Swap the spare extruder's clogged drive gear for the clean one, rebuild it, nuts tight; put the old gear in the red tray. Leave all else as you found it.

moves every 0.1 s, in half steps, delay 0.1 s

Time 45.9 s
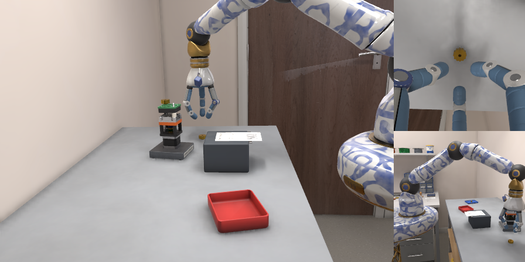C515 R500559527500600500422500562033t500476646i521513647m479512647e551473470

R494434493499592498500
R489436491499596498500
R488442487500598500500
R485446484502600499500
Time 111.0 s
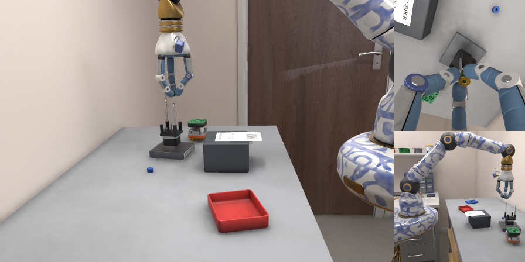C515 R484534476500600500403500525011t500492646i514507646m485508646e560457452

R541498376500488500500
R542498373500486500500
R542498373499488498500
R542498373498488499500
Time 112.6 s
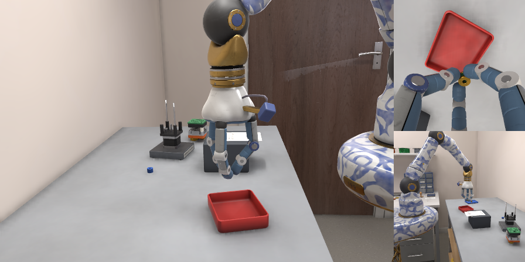C515 R511560400500600500400500490011t500492646i514507646m485508646e570450426

hold
hold
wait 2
R500508500500496500500
R498520501500494500500
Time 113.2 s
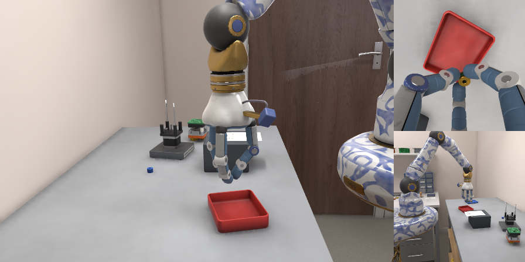C515 R511561400500600500401500490011t500492646i514507646m485508646e569450426

R498540501500492500500
R498554501500490500500
R500556500
R500550500
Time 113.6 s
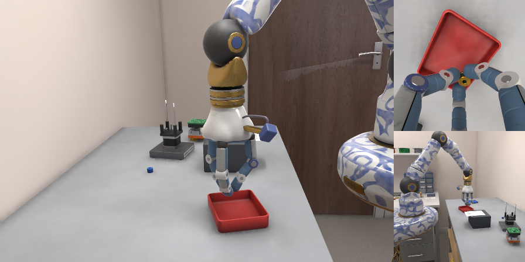C515 R510570400500600500401500484011t500492646i514507646m485508646e564454425

R500536500
R500520500
R502508501
hold
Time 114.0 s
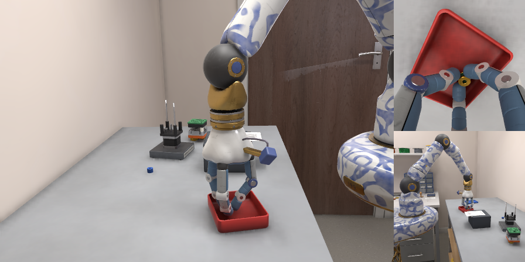C515 R510577400500600500401500483011t500492646i514507646m485508646e561456424

hold
hold
R500500500500498500500t500499500i498500499m502499499
Rt500495501i500501500m501500500
Rt500490501i502503500m499501500
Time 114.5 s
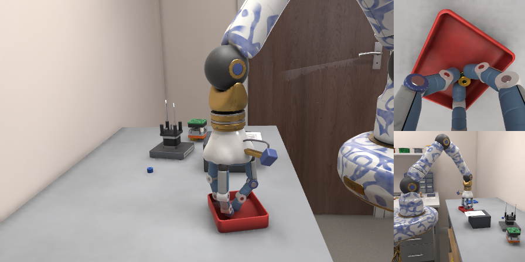C515 R510577400500600500402500483011t500492646i514507646m485508646e561456424

R500496500t500490500i503503500
R500488500m499502500
R500476500t500497500m499501500
R500456500500502500500
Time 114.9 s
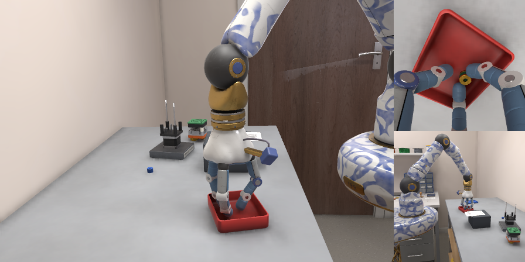C515 R510575400500600500402500483022t500481646i517509646m484510647e562455424

R500436500500504500500
R498420499500518500500
R498412499500536500500
R496408493500554500500
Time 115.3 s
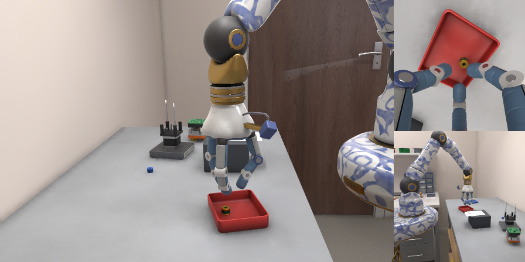C515 R510561400500600500400500492023t500480647i517510647m483510647e571449426

R494406485498568501500
R487412470498578501500
R479424458500582500500
R469446438500582500500
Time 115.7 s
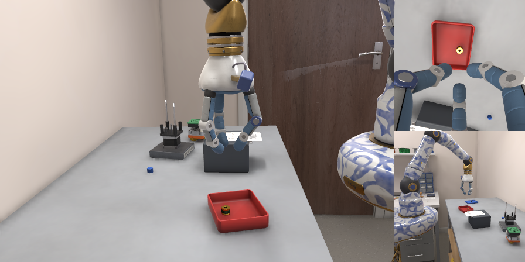C515 R509544397499600499407499536023t500480647i517510647m483510647e577446425

R463468423498580501500
R460488412498576501500
R459498408498574501500
R456502407498572501500
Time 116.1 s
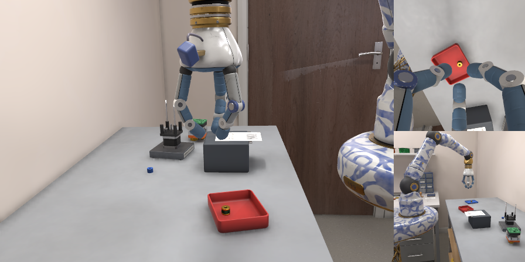C515 R501535379498600498448500585023t500480647i517510647m483510647e570453413

R457506408496572501500
R458516412496576501500
R459528418496578501500
R460546426496580501500
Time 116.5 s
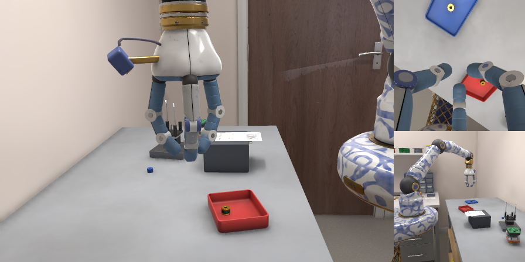C515 R492537359497600498501502600023t500480647i517510647m483510647e562467399

R463560436496580501500
R467570449494576502500
R472576462494570502500
R479570477496558501500
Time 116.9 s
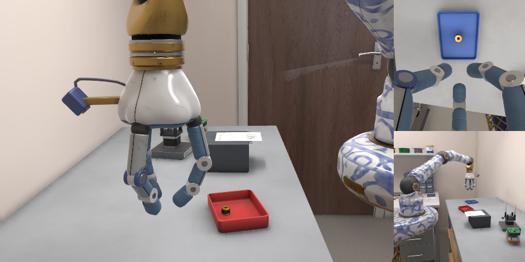C515 R484550346495600497555505584023t500480647i517510647m483510647e555484390

R485560486496544501500
R490542493496528501500
R494526495498516501500
R496512499500508500500
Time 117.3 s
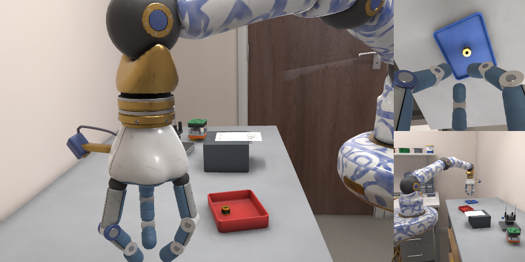C515 R481561343494600496576507564023t500480647i517510647m483510647e553491388

hold
hold
hold
R499508502t500498500i501501500m499501500
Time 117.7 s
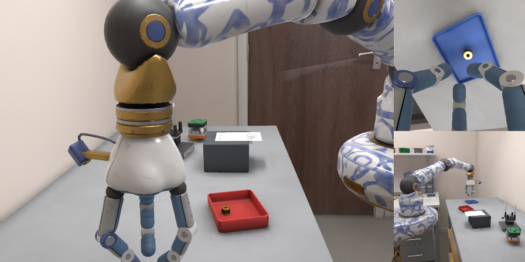C515 R481562343494600496578507563023t500480647i517510647m483510647e553492388

R496520507499500498500
R491536511501500498500t500499500
R489548514501500498500
R492550509501500498500
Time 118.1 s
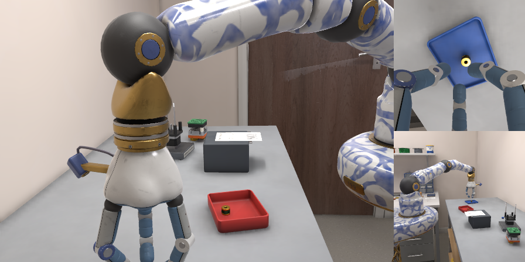C515 R479569345496600497578505563026t500479647i518511647m482511647e551496388

R495542504
R498530501
R500520500
R500510500
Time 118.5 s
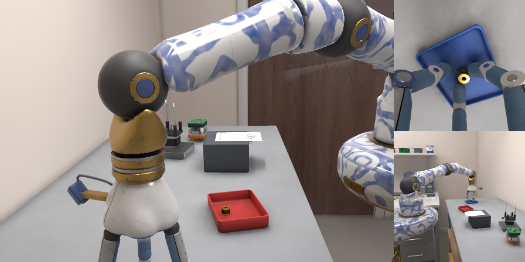C515 R479576345497600497578504563026t500479647i518511647m482511647e549500388

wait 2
Rt500503500i498498500m502498500
Rt500505500i496497500m504497500
Rt500505500m504497500
Rt500505500i496498500m505498500
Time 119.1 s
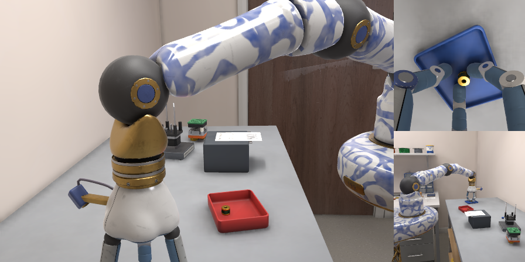C515 R479577345496600497578504563021t500482647i516509647m484509647e549500388

Rt500505500i498499500m502499500
Rt500505500i500501500m500500499
Rt500505500i500500499
Rt500505500
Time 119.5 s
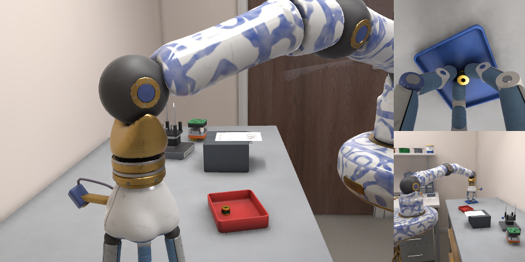C515 R479577345496600497578504563014t500489647i515508647m485508647e549500388

Rt500505500
hold
R500498500t500501499i497499499m502499499
R500488500t500501499m503499499
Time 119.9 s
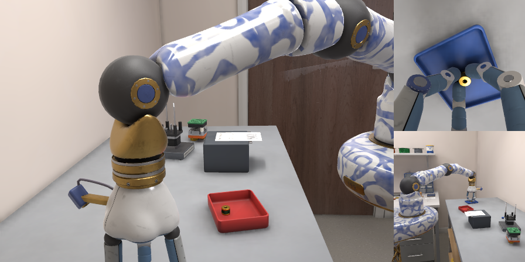C515 R479577345496600497578504563011t500494647i515508646m485508646e549500388

R500476500i496498499
R502454501
R503434503500494500500
R510414512502482499500
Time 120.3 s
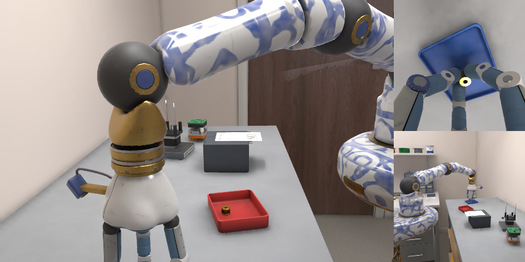C515 R479570346496600497577505563010t500494646i514508646m485508646e550496389

R516402525502468499500i498500499
R518404547502456499500
R514414569502450499500
R509432589502448499500i497499499
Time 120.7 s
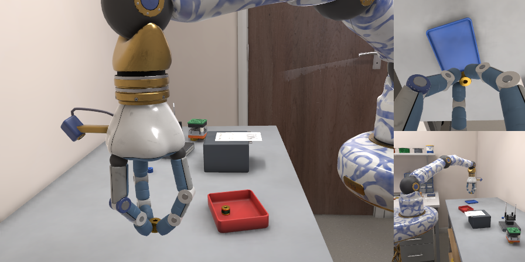C515 R482550353497600498559504581010t500494646i514508646m485508646e555479395

R506448600502448499500
R505460609502450499500
R501470612502452499500
R500478615502452499500
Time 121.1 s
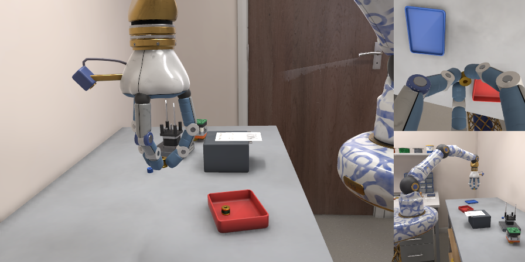C515 R483540375497600498525503597010t500494646i514508646m485508646e559464407

R499484617502454499500e508462564
R497490620502456499500e506468565
R497494620502456499500
R497496618502456499500
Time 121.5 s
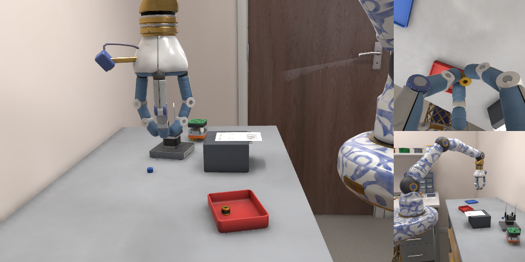C515 R483537397498600498495502600010t500494646i514508646m485508646e561458418

R497498618502456499500
R495500620502456499500
R495500620502456499500m503499499
R495500618502458499500
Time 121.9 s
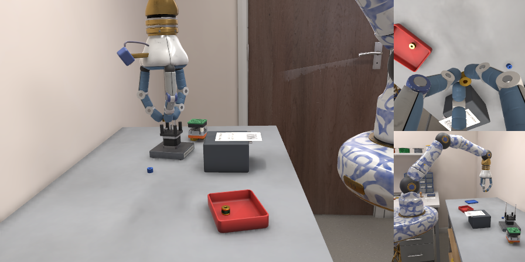C515 R482537426499600499459501591010t500494646i514508646m485508646e561455432

R497500618500458500500
R497500620500456500500
R495500620502456501500
R495500618502458501500
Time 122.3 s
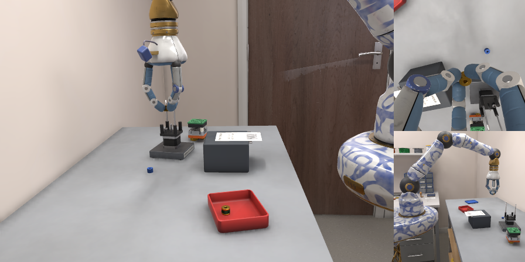C515 R481537451499600499433500574010t500494646i514508646m485508646e559456444

R497500618502458499500
R496500616500458500500
R496500609500460500500
R498500594502466499500
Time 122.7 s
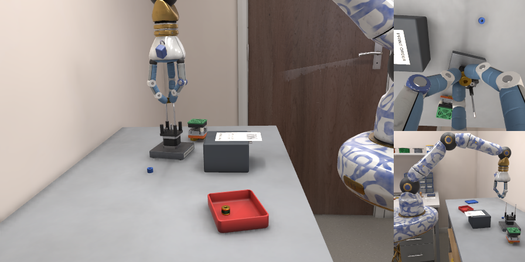C515 R480537476500600499413500550010t500494646i514508646m485508646e556461456

R499500575502472499500
R498502551500480500500
R498502530501488502500
R500502513
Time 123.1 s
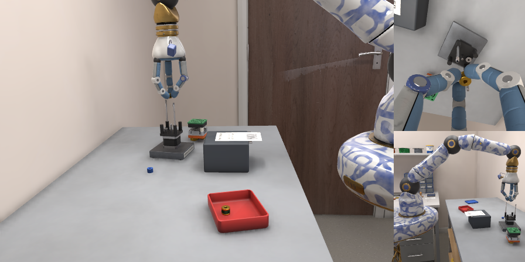C515 R479537490500600499406501533010t500494646i514508646m485508646e554465462

hold
hold
hold
R502504499503500503500
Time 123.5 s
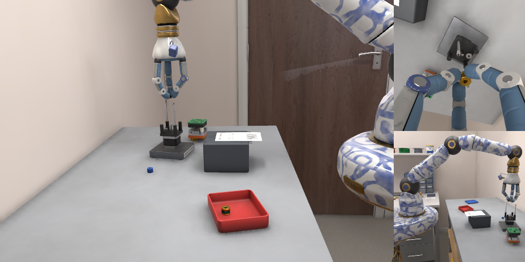C515 R479537491500600500405500532010t500494646i514508646m485508646e554465462

R504512499504500507500
R503524497504500507500
R502538499
R500552500
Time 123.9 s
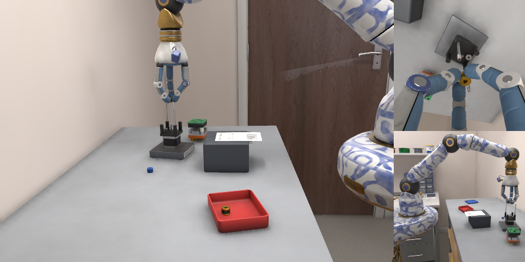C515 R479542491496600502405495532010t500494646i514508646m485508646e555463461

R500562500
R502554499
R502542499501500502500
R500530500
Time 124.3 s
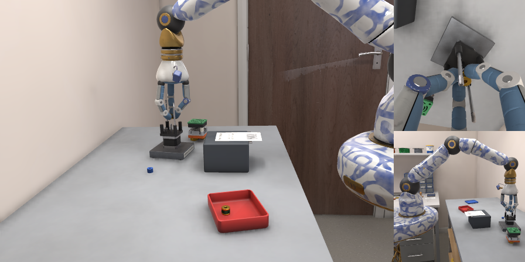C515 R479553491496600502405495532010t500494646i514508646m485508646e554465462

R500524500
R500522500m502498499
R500522500
R500522500m503499499
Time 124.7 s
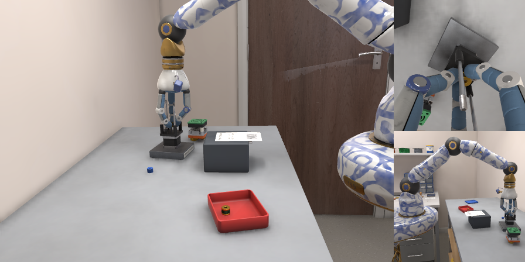C515 R479559491495600502405495531010t500494646i514508646m485507646e552467462

R502518499
R502510499
R500504500
hold
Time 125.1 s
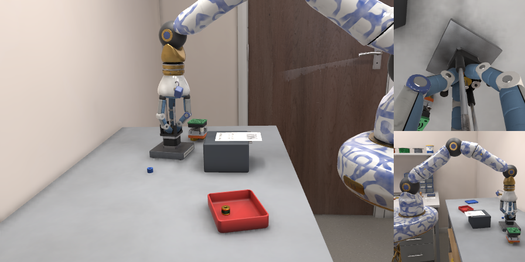C515 R479561491495600503405494531010t500494646i514508646m485507646e552468462

hold
Ri498499500m502500500
R500500500i499500500m501500500
Rt500499500i501500500m499500500
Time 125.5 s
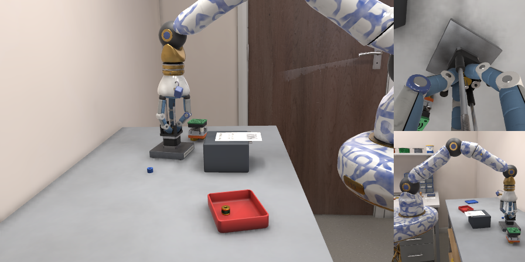C515 R479561491495600502405495531010t500494646i514508647m485508647e552468462

R500498500t500498500i501501500m499500500
R500490500t500497500i502501500m498501500
R500476500t500497500i503502500m498502500
R500452500t500493500i505503500m495503500
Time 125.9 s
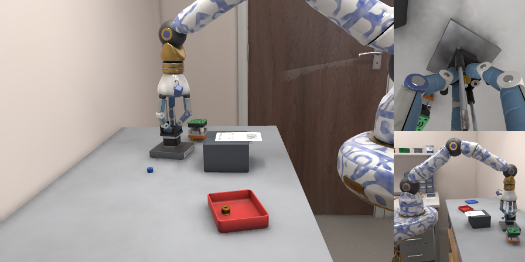C515 R479559491495600502405495531015t500491646i516509647m483508647e552467462

R500434500t500489500i505503500m495504500
R500422500i502502500m497502500
R500418500t500494501i499500500m500501500
R498430499m503499500
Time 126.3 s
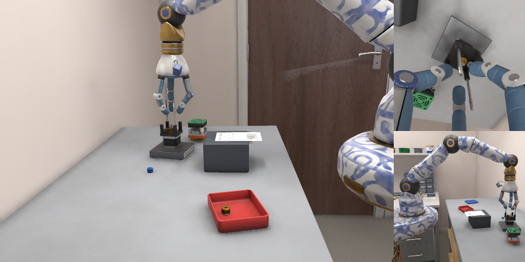C515 R480544491495600503405494532028t500480646i520511647m479511647e556463461

R495448491499500498500t500499500
R485470471
R476484447499500498500
R464494421499500498500
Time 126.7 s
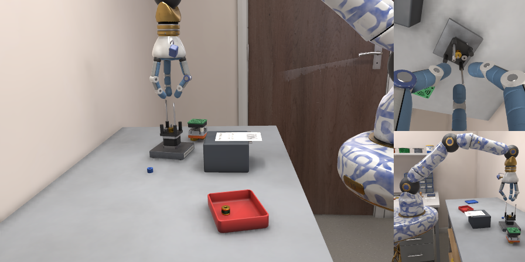C515 R477536485496600502405495532026t500479646i519511647m482510647e555462458

R459504408499500496500
R461526409
R466550420497500497500
R474576441
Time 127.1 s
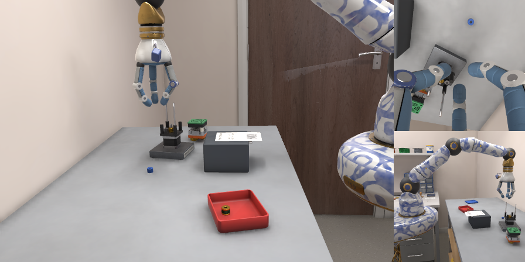C515 R469541466498600502405498532026t500479646i519511647m482510647e548468451

R482596459498500499500
R491594478498500499500
R497578490
R499554498
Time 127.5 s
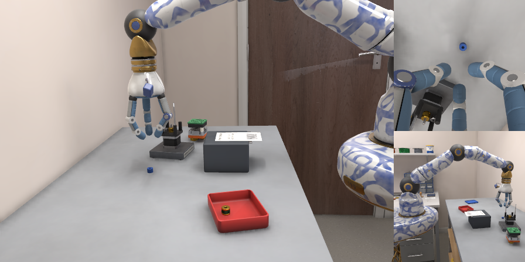C515 R466560460500600500405500532026t500479646i519511647m482510647e543475449

R500534500500500500500
R500514500
hold
hold
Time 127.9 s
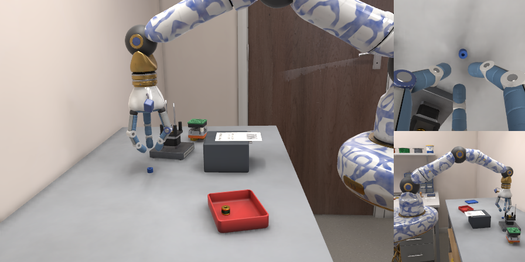C515 R466564460500600500405500532026t500479646i519511647m482510647e542477449

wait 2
R501508498
R502518493
R502532487
R503544482
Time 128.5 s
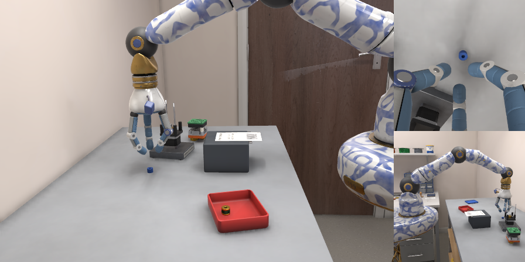C515 R466567459500600500405500532026t500479646i519511647m482510647e541477448

R502548487
R502542493
R502530499
R500520500
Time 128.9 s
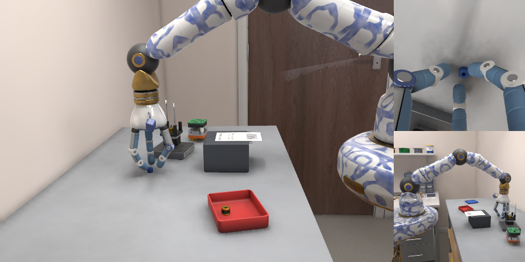C515 R467577457500600500405500532026t500479646i519511647m482510647e540481448

hold
R500502500
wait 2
Rt500504500i496498500m504498500
R500500500
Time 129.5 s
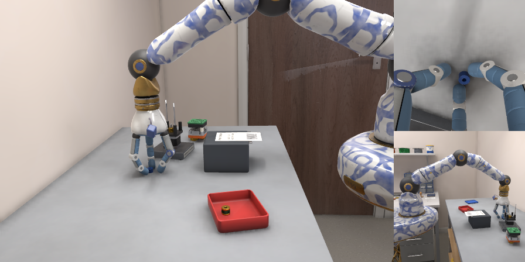C515 R467578457500600500405500532025t500480646i518510647m482510646e539481448

R500498500t500505500i495498500m504498500
Rt500505500i495498500m504498500
Rt500505500i495497500m504498500
R500498500t500505500i500500499m500500499
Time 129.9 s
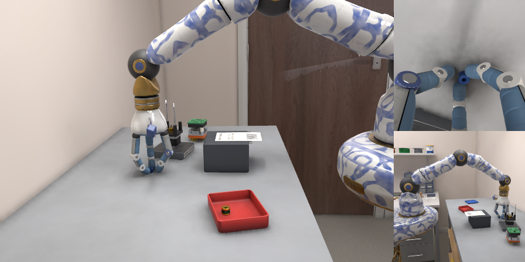C515 R467578457500600500405500532015t500486646i514508647m486508647e539481448

R500488500t500505500i500500499m500500499
R500474500t500505500
R500452500t500505500
R500432500t500503500
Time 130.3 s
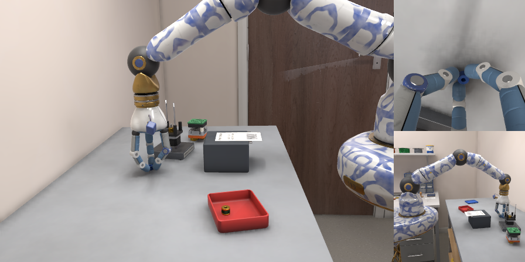C515 R467574457500600500405500532012t500492647i515508647m485508647e541478448

R501406502t500500499i497499499m502499499
R501386504t500501499i496498499m504498499
R504380515
R511388530m503499499
